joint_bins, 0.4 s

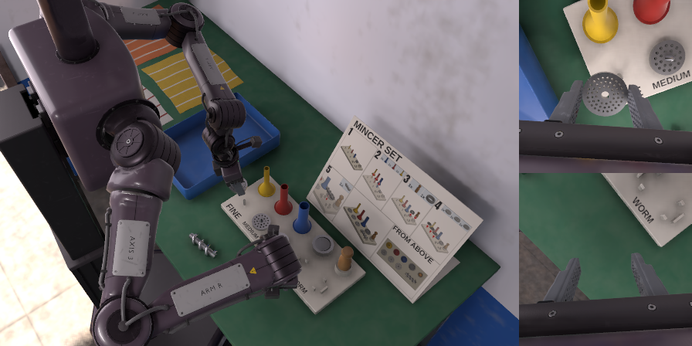R joints -65 48 54 125 -80 -13 26, 222 -418 162, 10 18 -98, 86 -51 0, 60. L joints 69 1 -105 96 -73 -34 164, 331 -83 99, 19 -7 -98, -34 -94 0, 52. Torso joints 874. Base. Camera -53 -831 1267, 31 51 -80, 85 -53 -1

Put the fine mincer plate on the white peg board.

128 128 128 128 128 128 128 139 118 114 122 101 144 127 110 105 128 128 128 128
